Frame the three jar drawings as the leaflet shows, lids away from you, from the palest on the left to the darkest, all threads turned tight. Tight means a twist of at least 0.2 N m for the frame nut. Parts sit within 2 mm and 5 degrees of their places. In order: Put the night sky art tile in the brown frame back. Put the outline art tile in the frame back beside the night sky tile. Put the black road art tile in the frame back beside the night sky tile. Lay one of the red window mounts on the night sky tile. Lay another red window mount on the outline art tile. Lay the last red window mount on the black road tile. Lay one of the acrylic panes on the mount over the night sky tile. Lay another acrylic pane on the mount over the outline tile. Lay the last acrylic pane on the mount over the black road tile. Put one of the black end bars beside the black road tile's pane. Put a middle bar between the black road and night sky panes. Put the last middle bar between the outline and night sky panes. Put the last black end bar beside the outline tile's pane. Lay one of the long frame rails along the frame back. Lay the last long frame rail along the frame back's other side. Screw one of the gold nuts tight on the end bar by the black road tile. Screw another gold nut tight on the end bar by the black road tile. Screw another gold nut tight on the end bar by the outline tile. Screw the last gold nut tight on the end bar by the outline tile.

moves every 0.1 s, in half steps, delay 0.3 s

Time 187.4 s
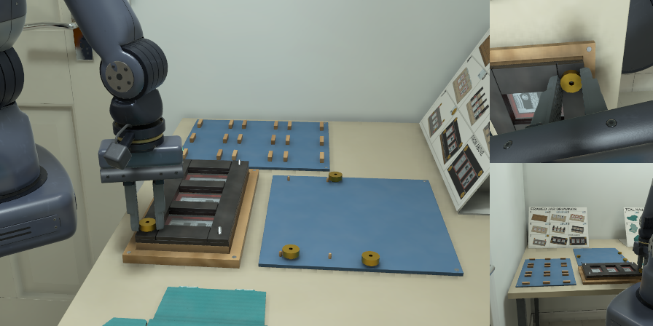C524 R464612446500600500400500492024e432477457

hold
R500498500500502500510
R500500500500502500508
hold
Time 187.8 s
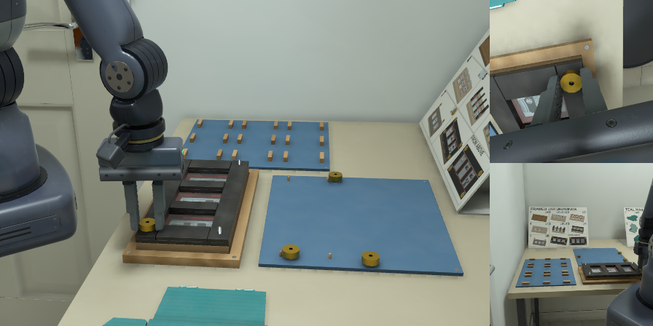C524 R464612446500600500400500500024e432477457

hold
R500498500
R500488500
R502478500
R512474500
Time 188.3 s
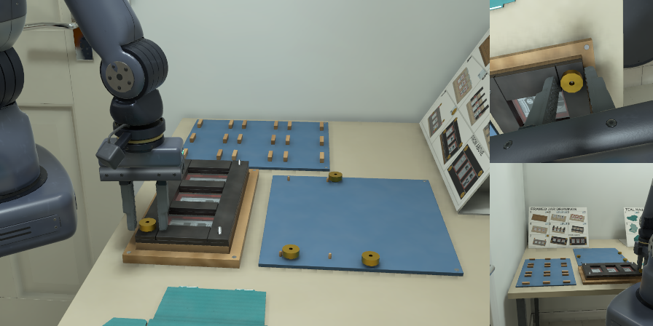C524 R464612446500600500400500501034e432477457

R526476497500496500500
R551484492500486500500
R579490488500474500500
R595496487500466500500
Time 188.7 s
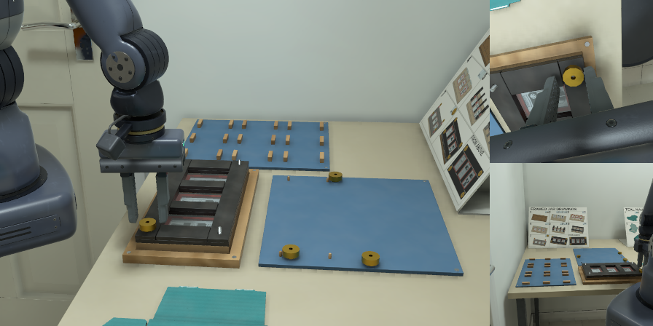C524 R466608446500600500400500501032e429475459

R599500487500464500503
R603502486500462500500
R603502486500462500500
R597504487500464498500
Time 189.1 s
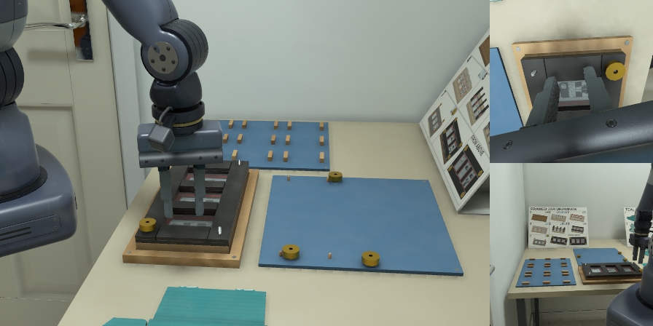C524 R480606444500600500401500484032e435478458

R591508488500462498500
R573514490500462500500
R553520492500464500500
R532520496500466498500
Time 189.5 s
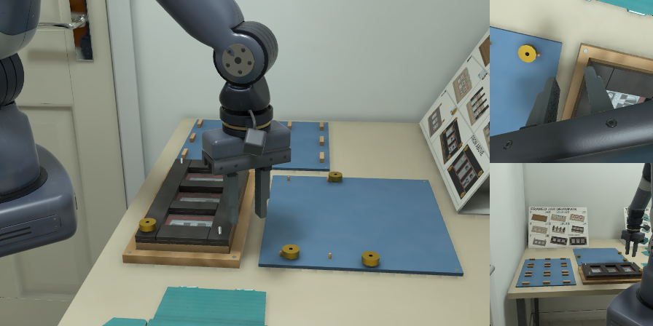C524 R503606441500600500410500457032e449485455

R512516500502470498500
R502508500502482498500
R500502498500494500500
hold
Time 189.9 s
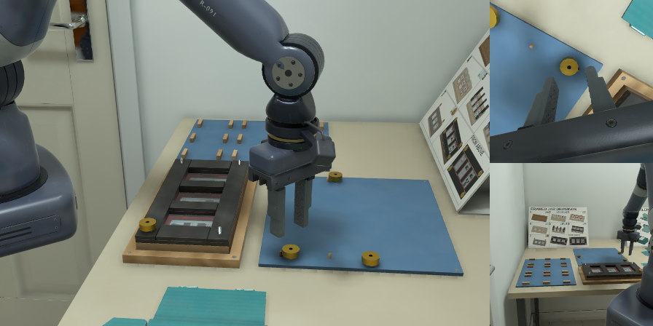C524 R515611440500600500427500432035e459492454

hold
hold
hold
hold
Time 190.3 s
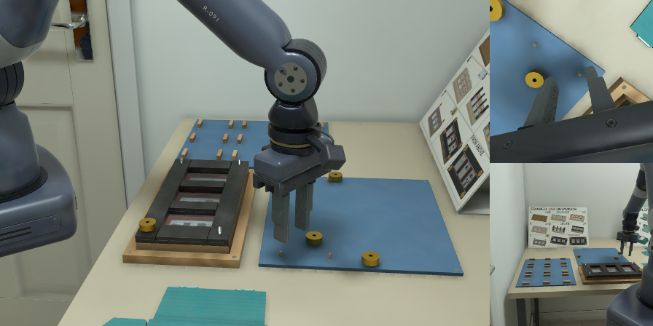C524 R516612440500600500430500428035e459493453

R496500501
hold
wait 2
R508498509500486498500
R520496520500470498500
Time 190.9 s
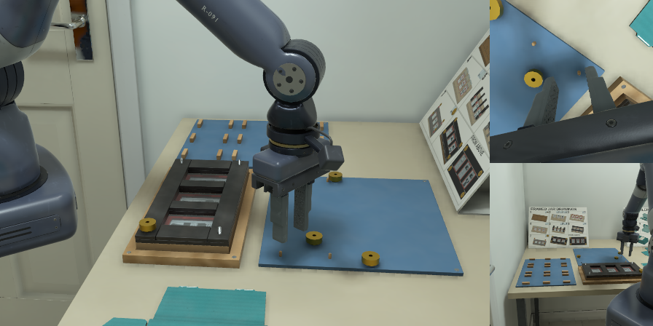C524 R515612440500600500430500428035e459493453

R533498532500464500500
R538500539500462500500
R531498533500464500500
R521498522500468500500
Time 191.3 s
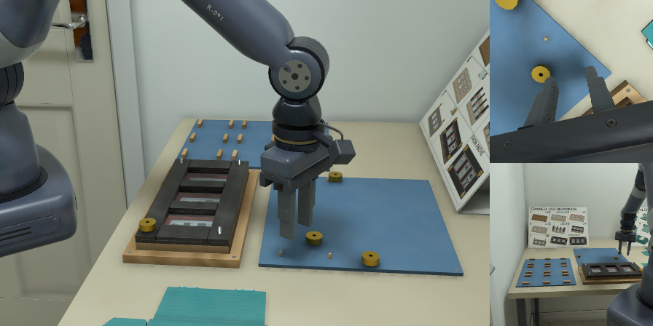C524 R519611444500600500444500417035e461494456

R510498510500480500500
hold
hold
R498508500
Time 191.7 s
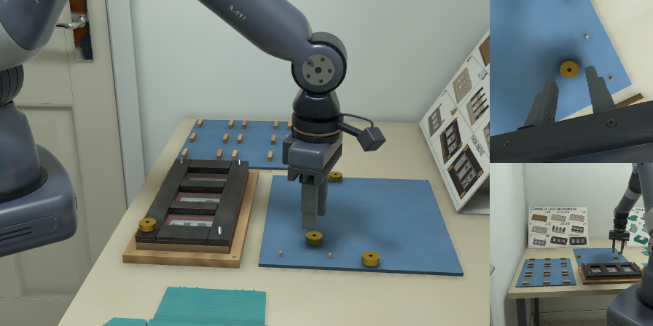C524 R525611449500600500464500407035e464496458

R498516500500498500500
R498526500
R498530500500498500500
R498526500502498500500
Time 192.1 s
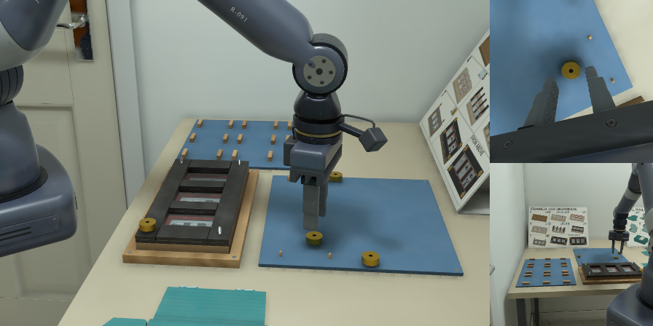C524 R525613449500600500465500406035e464497458

R498520500502498500500
R498514498500498500500
R498508500
hold
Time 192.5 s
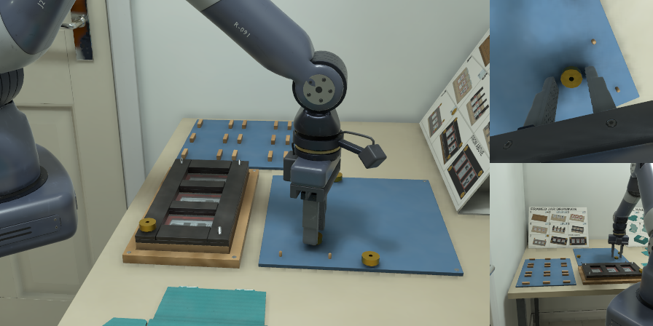C524 R525618449500600500466500406035e467499458

hold
hold
R500498498500500500487
hold
hold
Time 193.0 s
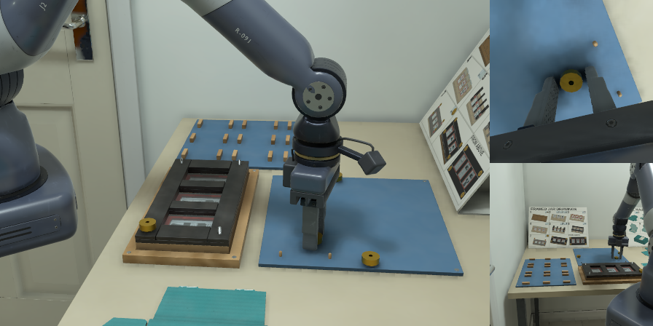C524 R524620449500600500467500406035e468500458

R498500500
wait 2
R498494500
R498484500
R498464500
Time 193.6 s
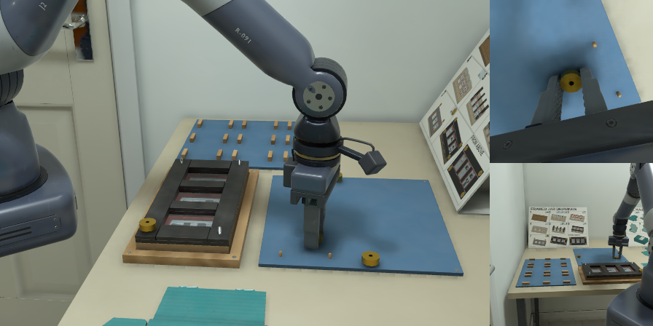C524 R525620449500600500467500406024e468500457

R494444499
R481432498500492500500
R464432495500478500500
R441446491500470500500
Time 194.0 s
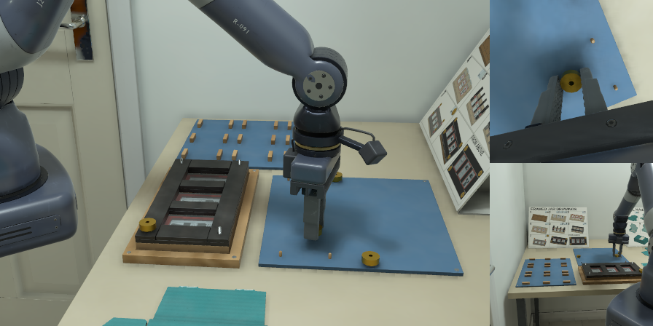C524 R524615449500600500467500406024e466498458

R418470490500466500500
R408488488500462500500
R407496486500462500500
R418498488500462500500
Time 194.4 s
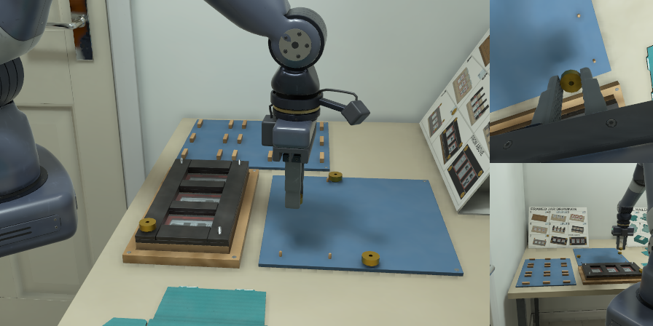C524 R512602447500600500486500401024e452486458

R431498489500462500500
R452500493500464500500
R469500496500466502500
R483500497500474502500
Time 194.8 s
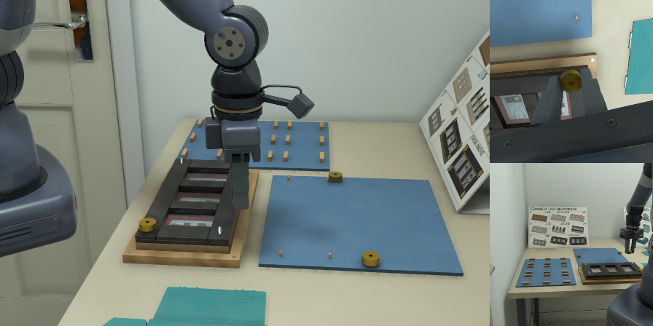C524 R496602445501600500512500401024e443481458

hold
R498498500
hold
hold
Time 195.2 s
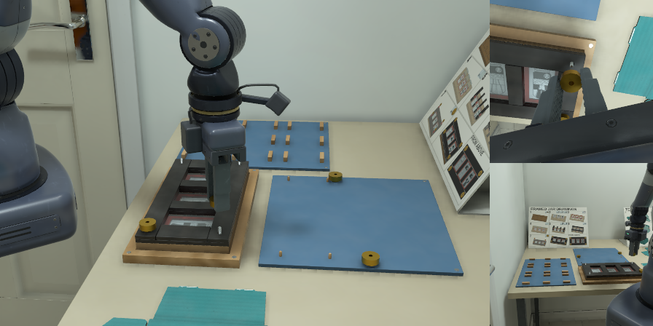C524 R490602444500600500533500406024e438479458

R500508500
R502518500
R500530500
R500536500
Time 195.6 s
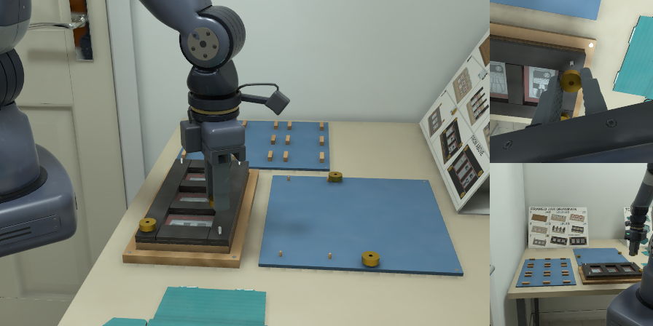C524 R490602444500600500533500406024e438479458

R500532498
R500522498
R498516500
R498512500
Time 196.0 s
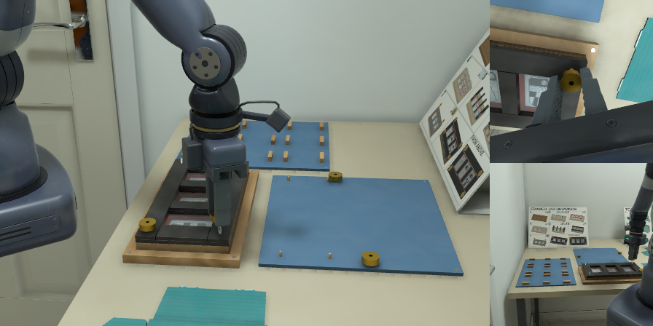C524 R490609444500600500533500406024e443481457

R500506500
hold
hold
R500504500500520500500
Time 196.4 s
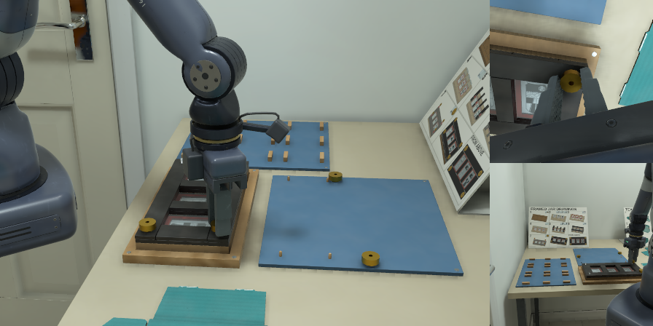C524 R490612444500600500533500406024e446483456

R500504500500546500500
R500504500500574500500
R500502500500594500500
R500502500498604500500
R500502500498606500500
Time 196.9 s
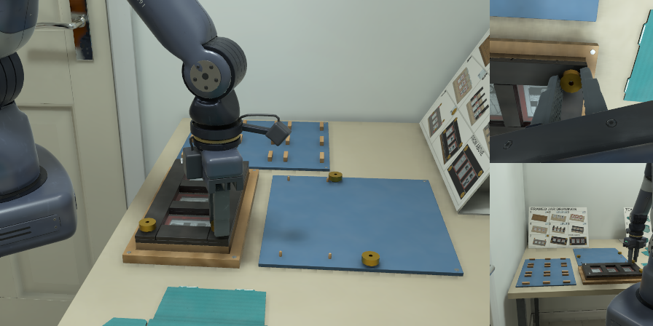C524 R490612444500600500511500401024e446483456

R500502500500606500500
R500502500500606500500
R500502500500608500500
R500502500500606500500
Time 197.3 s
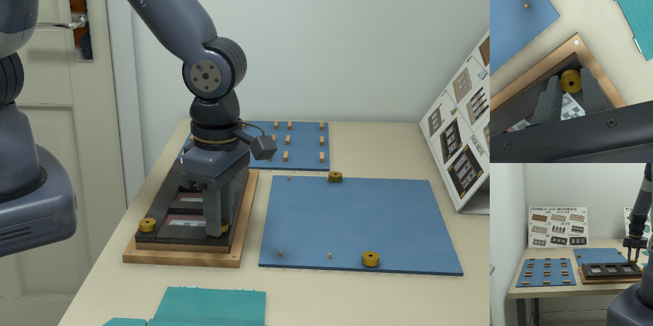C524 R490612444500600500440500420024e446483456

R500502500498606500500
R500502500498606500500
R498502500500604500500
R498502500500606500500
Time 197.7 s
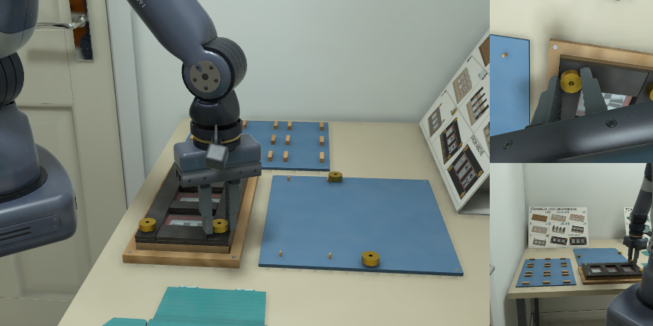C524 R490612444500600500401500487024e446483456

R498502500498606500500
R498502500498606500500
R498502500500606500500
R498502500500602500500
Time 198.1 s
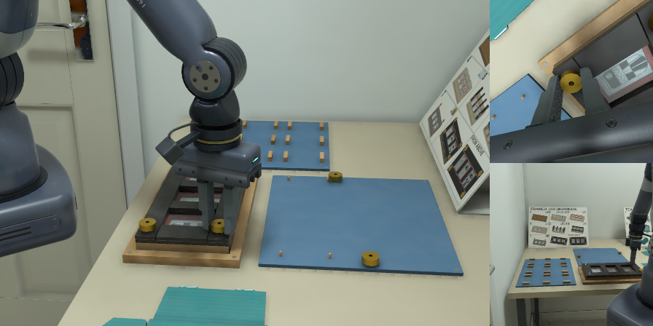C524 R490612444500600500420500560024e446483456

R498502500500584500500
R498502500500562500500
R498502500500534500500
hold
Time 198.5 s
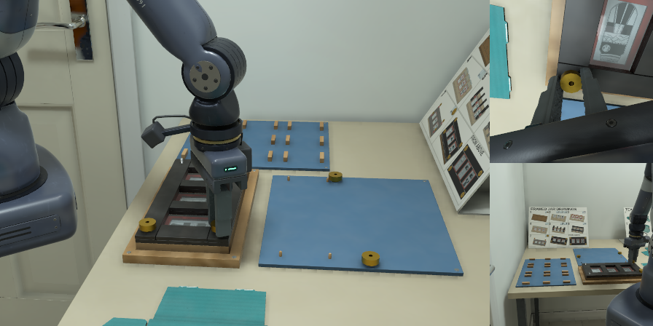C524 R490612444500600500483500598024e446483456

hold
R498502500500478500506
R498502500500452500500
R500500500500424500500
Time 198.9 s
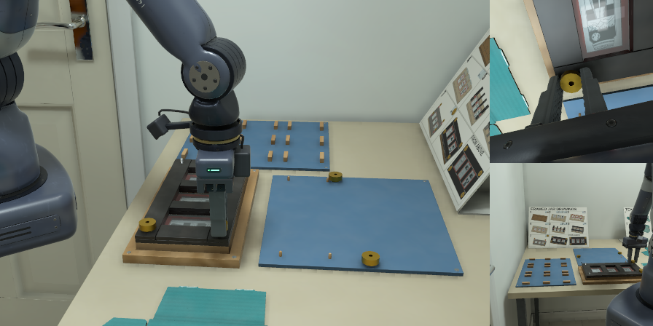C524 R490612444500600500503500600024e446483456

R500498500500400500500
R500498500500392500500
R500500500500390500500
R500500500502388500500
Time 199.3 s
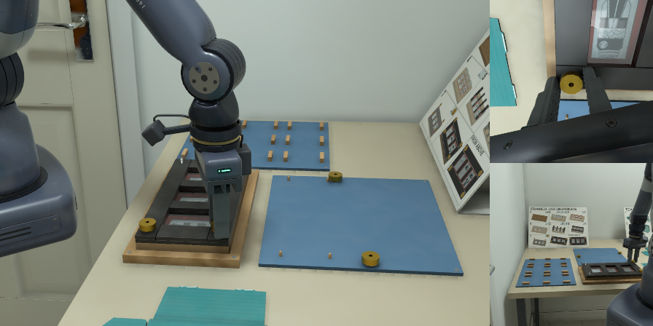C524 R490612444500600500461500592030e446483456

R498500500502388500500
R498498498500390500500
R500498500500390500500
R500500500500390500500
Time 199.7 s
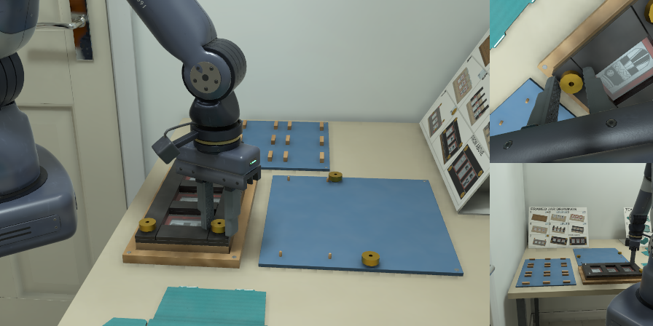C524 R490612444500600500406500533030e446483456

R500500500500388500500
R498500500502390500500
R498500500502388500500
R498500500500388500500
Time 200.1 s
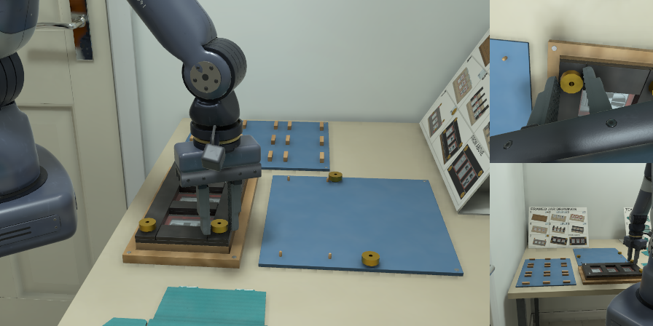C524 R490612444500600500407500462030e446483456

R500500500500386500500
R500498500500388500500
R500498500500388500500
R500500500502390500500
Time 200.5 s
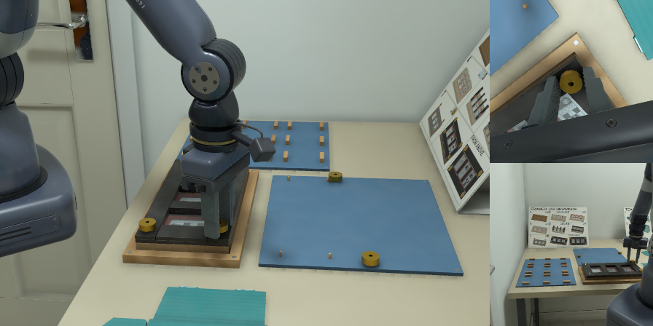C524 R490612444500600500465500407030e446483456

R500500500502390500500
R498500500500388500500
R498498500500390500500
R500498500500390500500
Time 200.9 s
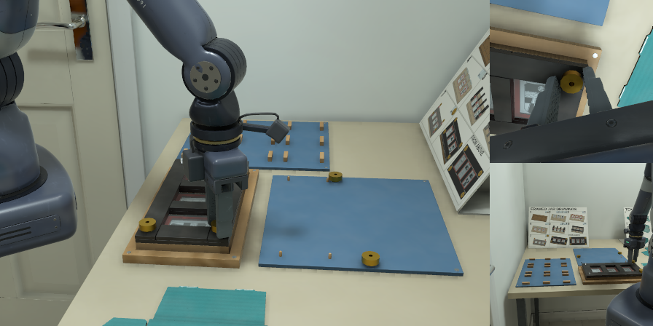C524 R490612444500600500545500411030e446483456

R500500498500390498500
R500500500502388500500
R498500500502388500500
R500500500500390500500
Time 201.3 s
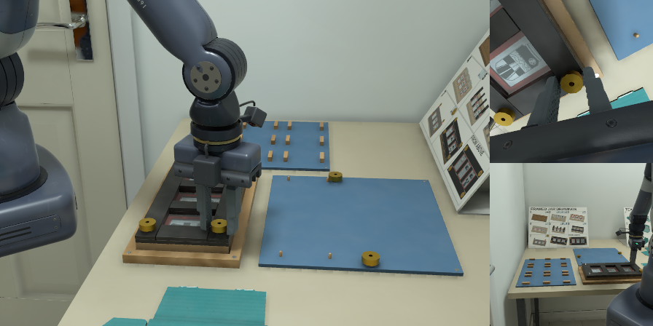C524 R490612444500600500596500473030e446483456

R500498500500392500500
R500498500500410500500
R498500500500442498492
R498500500500488500500
